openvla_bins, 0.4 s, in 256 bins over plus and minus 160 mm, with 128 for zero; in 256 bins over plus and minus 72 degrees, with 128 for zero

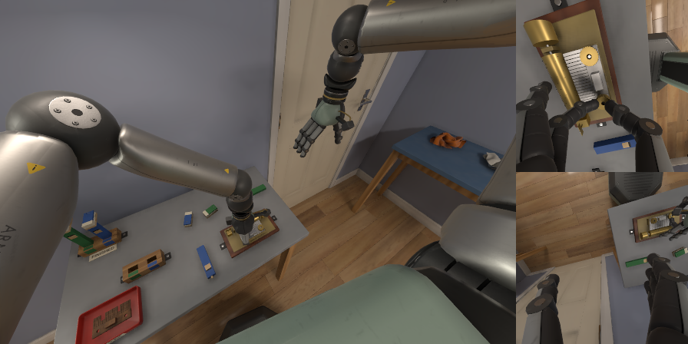R 205 -92 572, 0 70 71, -94 24 -24, 126, tips 0 -75 145, 23 74 147, 0 74 147, -23 74 147. L -50 234 650, 0 69 72, 19 71 -68, 7, tips 0 13 142, 23 -80 145, 0 -12 145, -23 -90 140. Base. Camera 695, 0 -70 -71

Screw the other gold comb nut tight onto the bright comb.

128 128 128 128 128 128 255 128 128 128 128 128 128 128 128 128 128 128 128 127 124 127 128 128 128 0 128 128 128 128 128 128 128 128 128 128 128 128 128 128 128
